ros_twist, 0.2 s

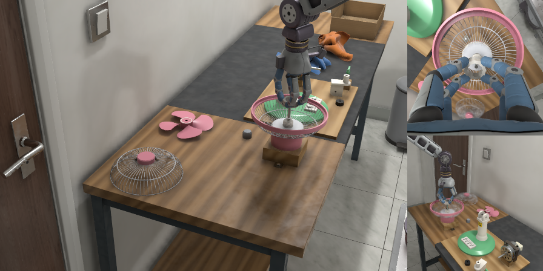R 735 -254 180, 1 -5 -100, -72 69 -4, 20, tips 19 -18 145, 18 18 146, -18 18 145, -18 -18 145. Camera 444 1005 830, 34 -78 -52, -91 -40 1

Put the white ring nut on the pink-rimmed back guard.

twist: {linear: {x: -0.011, y: 0.000, z: -0.095}, angular: {x: 0.00, y: 0.00, z: 0.00}}
gripper: {position: 0.005}
thumb: {thumb_x: -0.001, thumb_y: -0.024, thumb_z: 0.009}
index: {index_x: 0.000, index_y: 0.034, index_z: 0.019}
middle: {middle_x: 0.000, middle_y: 0.034, middle_z: 0.015}
ring: {ring_x: 0.000, ring_y: -0.028, ring_z: 0.014}
